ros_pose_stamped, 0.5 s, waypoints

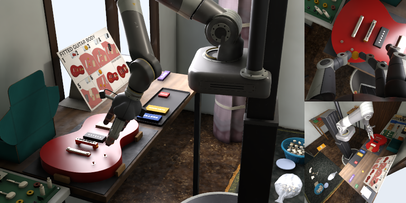R 401 320 119, 45 12 -88, 21 -98 -3, 20, tips 0 -23 175, 30 96 176, 0 20 177, -30 96 176. Base. Camera -62 1448 855, 24 -86 -45, -97 -25 -3
pose: {position: {x: 0.4012, y: 0.3197, z: 0.1191}, orientation: {x: -0.966, y: -0.098, z: -0.238, w: 0.040}}
gripper: {position: 0.0198}
thumb: {thumb_x: 0.0000, thumb_y: -0.0226, thumb_z: 0.1754}
index: {index_x: 0.0303, index_y: 0.0958, index_z: 0.1760}
middle: {middle_x: 0.0000, middle_y: 0.0205, middle_z: 0.1773}
ring: {ring_x: -0.0303, ring_y: 0.0959, ring_z: 0.1762}
base: {forward: 0.0000, left: 0.0000, turn_left: 0.000}

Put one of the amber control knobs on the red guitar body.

pose: {position: {x: 0.3923, y: 0.3309, z: 0.0941}, orientation: {x: -0.964, y: -0.109, z: -0.241, w: 0.031}}
gripper: {position: 0.0052}
thumb: {thumb_x: 0.0000, thumb_y: -0.0130, thumb_z: 0.1726}
index: {index_x: 0.0303, index_y: 0.0955, index_z: 0.1762}
middle: {middle_x: 0.0000, middle_y: 0.0070, middle_z: 0.1723}
ring: {ring_x: -0.0303, ring_y: 0.0958, ring_z: 0.1762}
